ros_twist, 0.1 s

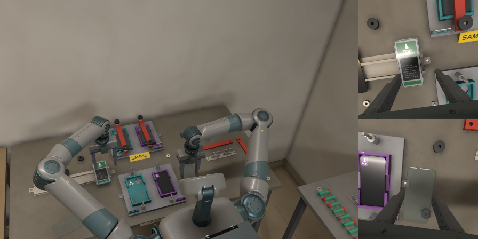R 435 -149 66, 0 -1 -100, -11 -99 1, 64. L 625 219 88, 0 0 -100, -8 -100 0, 84. Base. Camera -544 415 1379, 68 -34 -65, -41 -91 5

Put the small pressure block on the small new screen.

right_twist: {linear: {x: 0.044, y: 0.213, z: 0.014}, angular: {x: 0.00, y: 0.00, z: 0.05}}
right_gripper: {position: 0.054}
left_twist: {linear: {x: 0.026, y: 0.038, z: -0.088}, angular: {x: 0.00, y: 0.00, z: 0.00}}
left_gripper: {position: 0.084}
cmd_vel: {linear: {x: 0.000, y: 0.000}, angular: {z: 0.00}}
